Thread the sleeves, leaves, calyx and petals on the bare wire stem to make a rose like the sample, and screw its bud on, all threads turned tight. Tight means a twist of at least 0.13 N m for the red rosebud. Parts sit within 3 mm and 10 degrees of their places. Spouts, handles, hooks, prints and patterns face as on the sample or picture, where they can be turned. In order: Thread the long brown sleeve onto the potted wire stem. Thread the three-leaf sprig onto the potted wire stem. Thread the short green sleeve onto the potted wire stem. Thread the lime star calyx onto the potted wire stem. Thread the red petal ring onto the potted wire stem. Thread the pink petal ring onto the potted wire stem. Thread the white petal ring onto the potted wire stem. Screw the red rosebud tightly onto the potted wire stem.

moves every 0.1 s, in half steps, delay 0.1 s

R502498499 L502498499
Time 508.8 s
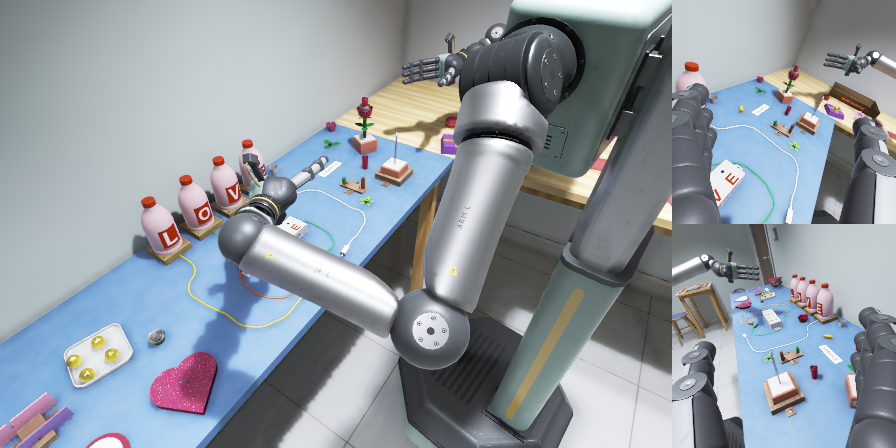C541 R561611545418507443444511582126t500425645i523574647m500574647r477574647e677597533 L469609426520506598595473482126t500576645i523426647m500426647r477426647e525606323

B504500506
B512499521
B523498539
B531498552
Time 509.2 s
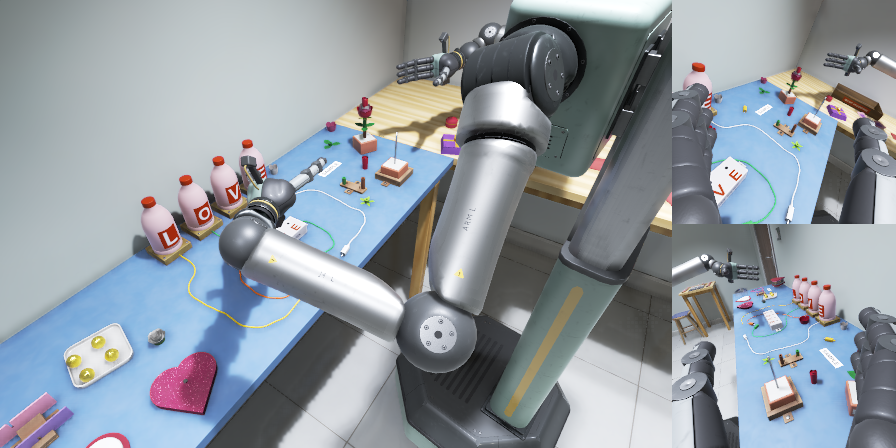C541 R554610545421507440440510580126t500425645i523574647m500574647r477574647e672597536 L468609423516506599595473486126t500576645i523426647m500426647r477426647e526606323

B534498555
B531498550
B522499535
B510500517
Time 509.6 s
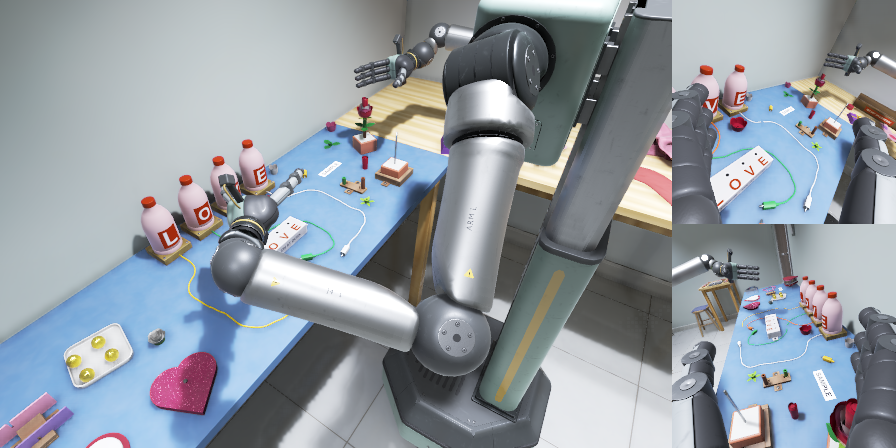C541 R523611546431507428429511569126t500425645i523574647m500574647r477574647e643597554 L456610411501506600596472501126t500576645i523426647m500426647r477426647e531606320

hold
hold
hold
hold
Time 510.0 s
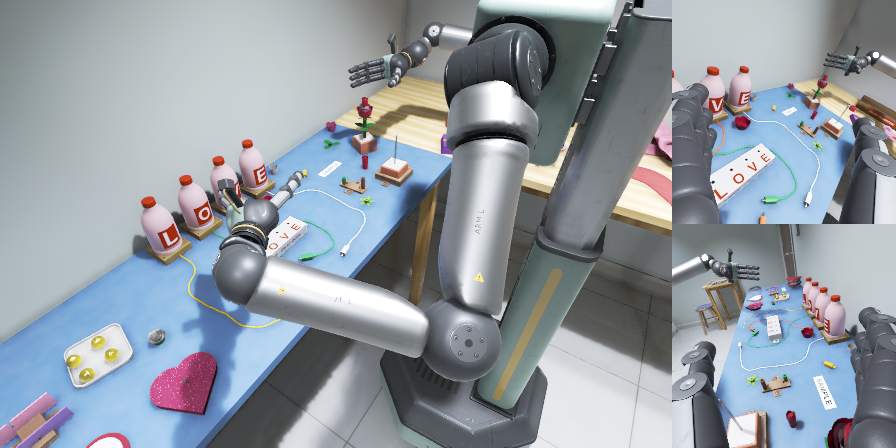C541 R522610544432507427428510568126t500425645i523574647m500574647r477574647e637597556 L458609408499506600596473502126t500576645i523426647m500426647r477426647e533606320

hold
hold
hold
hold
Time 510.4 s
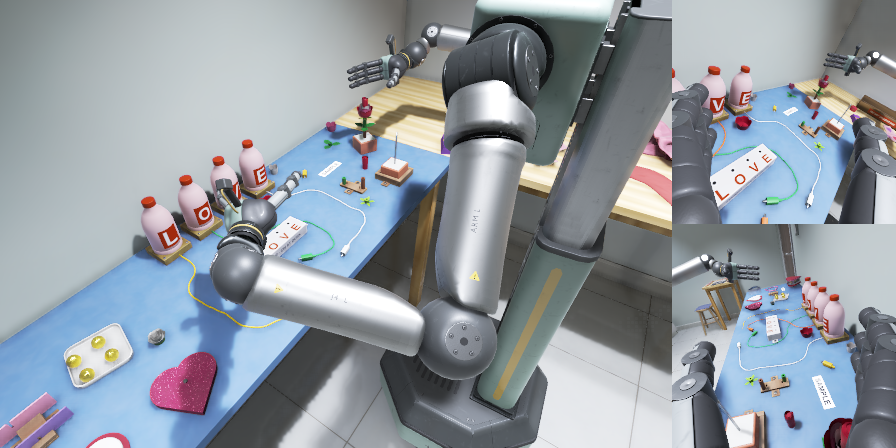C541 R521611545432507427428511568126t500425645i523574647m500574647r477574647e637597557 L456610409499506600596473502126t500576645i523426647m500426647r477426647e532606320

hold
hold
Ri500504498r500504498
Ri500513494r500513494
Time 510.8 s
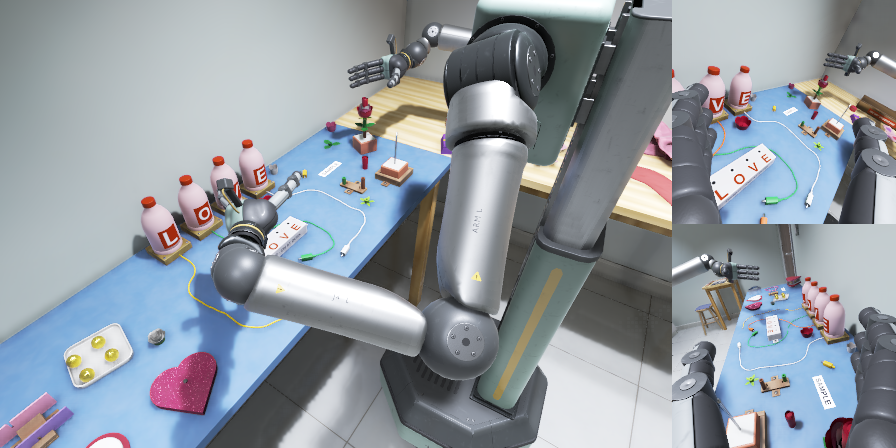C541 R522611545432507427428511568126t500425645i523574647m500574647r477574647e637597557 L457609409499506600596473502126t500576645i523426647m500426647r477426647e533606320

Ri500518490r500518490
Ri500524485r500524485
Ri500516489r500516489
Ri500512491r500512491
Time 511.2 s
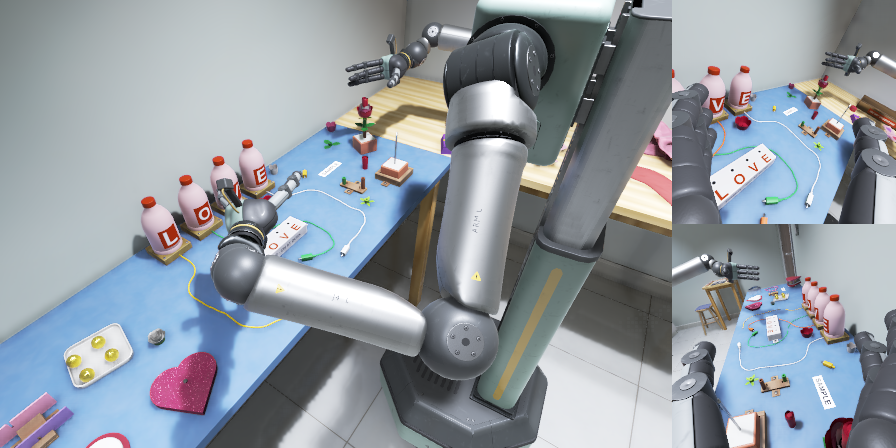C541 R522611545432507427428511568126t500425645i523594635m500574647r477594635e637597557 L457609409499506600596473502126t500576645i523426647m500426647r477426647e533606320

hold
hold
R500486494504500499500t500502500m500499500
R500478485508498498500t500505500m500495500
